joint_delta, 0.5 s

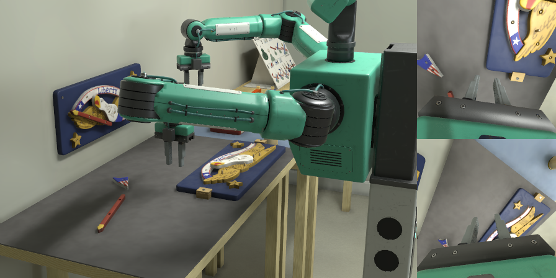R joints 115 46 -108 93 -73 90 92, 619 -283 231, -1 0 -100, -75 -67 0, 36. L joints 101 31 -105 112 96 -78 -14, 513 89 96, 0 -1 -100, -100 5 0, 31. Torso joints 610. Base. Camera -252 1619 715, 37 -88 -31, -92 -39 0

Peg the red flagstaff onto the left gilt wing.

R499500500500499499500500 L503633475422501485416500 T501 B500500500
